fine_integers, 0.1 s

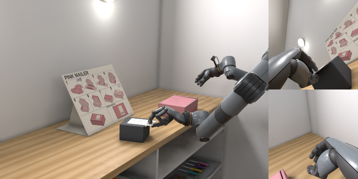R 581 -208 998, 56 37 -74, 55 -83 0, 18, tips 17 29 124, 25 64 125, 6 64 124, -14 64 121. L 538 450 928, 67 52 -53, -43 -32 -85, 6, tips 17 -34 123, 24 -57 125, 6 -57 125, -13 -40 67. Base. Camera -142 1747 1406, 50 -84 -22, -85 -52 2
58054,-20785,99778,-26351,-7956,-10222,1843,1655,2914,12358,2507,6430,12492,560,6384,12450,-1409,6389,12069,53794,44952,92807,-19526,9673,-5270,607,1659,-3440,12332,2437,-5695,12521,560,-5700,12491,-1310,-4019,6654,0,0,0

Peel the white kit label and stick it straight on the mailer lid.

58056,-20799,99772,-26350,-7953,-10219,1830,1651,2923,12358,2497,6467,12498,560,6388,12447,-1426,6351,12086,53785,44949,92776,-19531,9677,-5266,27,1659,-3840,12381,2437,-5546,12471,560,-5452,12443,-1312,-4018,6663,-4,0,2
